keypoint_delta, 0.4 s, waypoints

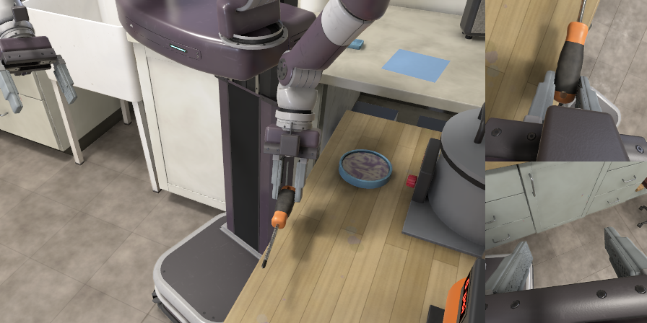R -382 438 724, 42 64 -64, -67 -25 -70, 94. L 73 570 600, -9 89 -45, -97 3 25, 30. Camera 1501, -1 63 77, 100 2 0

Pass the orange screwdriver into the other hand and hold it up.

R500500499499499500500499500 L448462441468490514433487488
